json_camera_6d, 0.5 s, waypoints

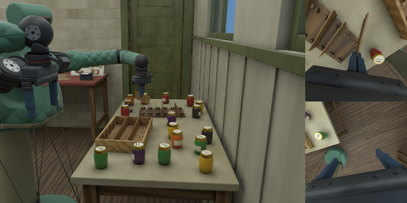R -314 16 756, -1 97 26, -14 26 -96, 110. L -67 -41 1640, 0 97 26, -87 13 -48, 2. Base. Camera 526, 0 -97 -26
{"right": {"position": [-0.314, 0.016, 0.756], "rotation": [0.991, 0.043, -0.130, -0.137, 0.258, -0.957], "gripper": 0.110}, "left": {"position": [-0.067, -0.041, 1.640], "rotation": [0.501, 0.222, -0.837, -0.866, 0.128, -0.484], "gripper": 0.002}, "base": [0.000, 0.000, 0.000]}

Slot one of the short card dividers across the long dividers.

{"right": {"position": [-0.314, 0.016, 0.756], "rotation": [0.991, 0.041, -0.130, -0.136, 0.257, -0.957], "gripper": 0.110}, "left": {"position": [-0.099, 0.001, 1.478], "rotation": [0.905, 0.113, -0.410, -0.425, 0.235, -0.874], "gripper": 0.000}, "base": [0.000, 0.000, 0.001]}
